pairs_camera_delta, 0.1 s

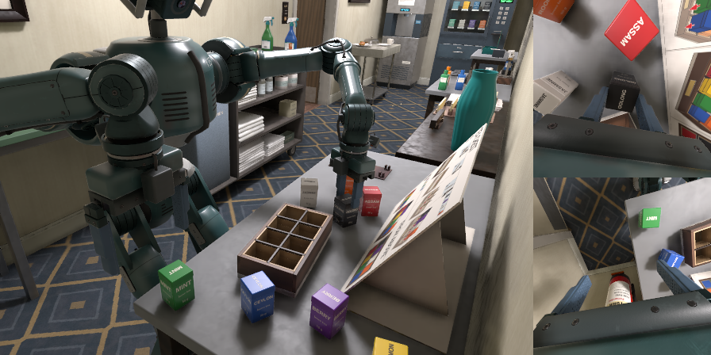R -160 85 493, -1 90 44, 55 -36 76, 110. L 204 52 913, -1 90 43, 48 39 -79, 46. Base. Camera 516, 2 -90 -44

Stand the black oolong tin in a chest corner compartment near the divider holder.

R: position x=+0 y=+0 z=+0 | L: position x=+0 y=-11 z=-6 rotation rx=+0.0 ry=+0.5 rz=+0.2 grip=-4 | base forward=+0 left=+0 turn_left=+0.0
